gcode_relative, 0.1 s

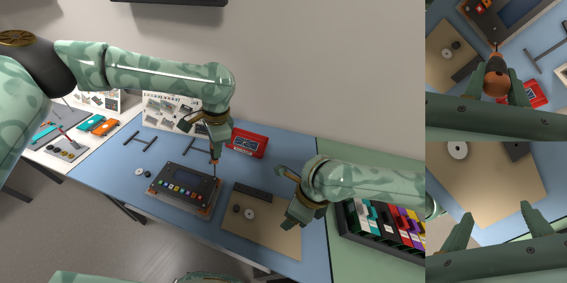R 318 -207 96, -1 -1 -100, 83 -56 -1, 73. L 447 30 216, 0 -1 -100, 92 38 0, 31. Base. Camera 140 8 573, 69 7 -72, 10 -100 0

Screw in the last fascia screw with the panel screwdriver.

T2 G91 G1 X-0.1 Y0.4 Z0.0 A0.1 B0.1 C12.4 S0.0
